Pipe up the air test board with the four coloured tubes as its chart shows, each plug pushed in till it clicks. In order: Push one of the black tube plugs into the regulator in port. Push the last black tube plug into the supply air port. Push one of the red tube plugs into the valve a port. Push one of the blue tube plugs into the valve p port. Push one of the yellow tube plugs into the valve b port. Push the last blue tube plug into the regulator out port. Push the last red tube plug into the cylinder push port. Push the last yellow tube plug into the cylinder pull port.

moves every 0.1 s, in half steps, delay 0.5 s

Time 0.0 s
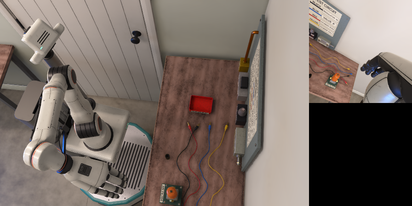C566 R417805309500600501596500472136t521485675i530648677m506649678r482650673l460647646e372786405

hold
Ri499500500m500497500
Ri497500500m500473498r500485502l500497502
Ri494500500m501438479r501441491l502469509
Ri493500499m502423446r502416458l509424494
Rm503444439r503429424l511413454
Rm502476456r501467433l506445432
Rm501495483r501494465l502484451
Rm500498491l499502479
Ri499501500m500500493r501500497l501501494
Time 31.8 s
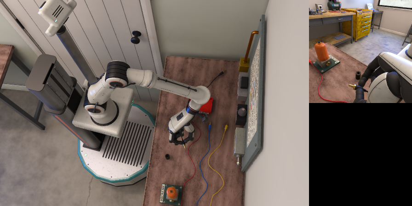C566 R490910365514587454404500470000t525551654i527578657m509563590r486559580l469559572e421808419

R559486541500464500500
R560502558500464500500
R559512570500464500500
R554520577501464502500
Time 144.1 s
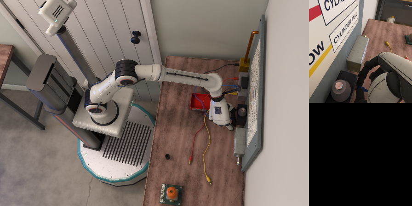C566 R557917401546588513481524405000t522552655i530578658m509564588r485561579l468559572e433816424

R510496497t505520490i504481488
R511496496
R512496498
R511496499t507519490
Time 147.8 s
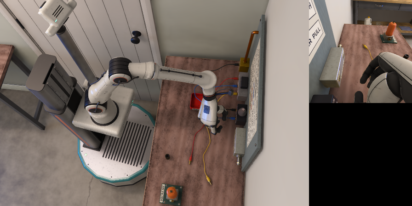C566 R540912391547588492449519416011t524544655i525591657m509562605r486557594l469556584e427812425

R463510475495538503500
R466510475496538505500
R468512474496536505500
R468512474496536505500
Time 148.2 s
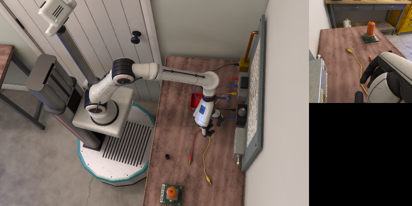C566 R532914385541588476427516433011t524544655i525591657m509562605r486557594l470556585e431815425

R466510475496536505500
R465510474496538505500
R467512473498538505500
R468512474498536505500
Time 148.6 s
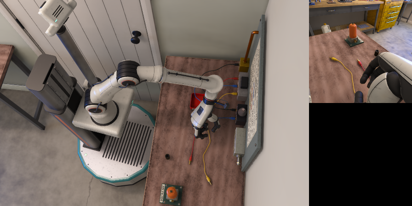C566 R523916379530588463411511456011t524544655i525591657m509562605r486557594l470556585e437820423

R468512474497536506500
R468512474497536506500
R469514474498536505500
R472516474500534504500
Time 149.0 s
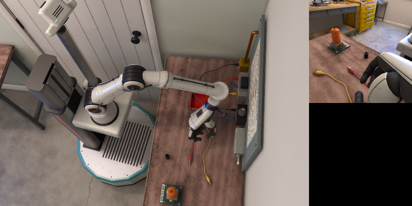C566 R515918373515587453402507482011t524544655i525591657m509562605r486557594l470556585e442825419

R478516476500530504500
R484516479497524504500
R488520482499516503500
R490522485501508502500
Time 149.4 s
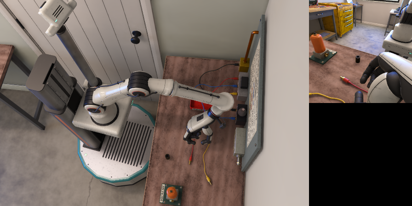C566 R507922367496586450401502513011t524544655i525591657m509562605r486557594l470556585e447832413

R492512490
hold
hold
hold
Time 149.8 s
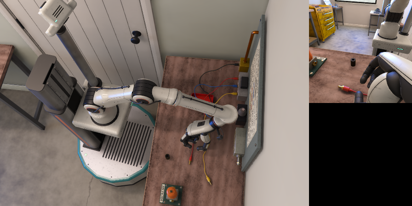C566 R503925363484586451405500530011t524544655i525591657m509562605r486557594l470556585e451838408

R492506486499496498500
R485514469497490499500
R480520463498488501500
R482526467500490500500
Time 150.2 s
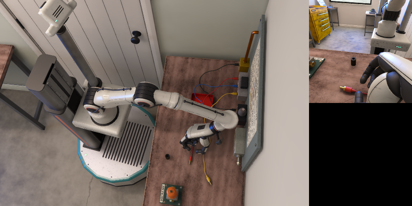C566 R502928361483586452405499533011t524544655i525591657m509562605r486557594l470556585e451839407

R487526477
R494522489500498500500
R497512499
hold
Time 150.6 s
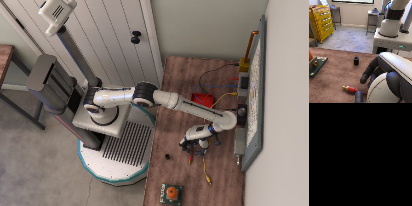C566 R500930357485585450404500528011t524544655i525591657m509562605r486557594l470556585e450837406

hold
hold
Rt500502500i500497500
Rt500504500i501495500
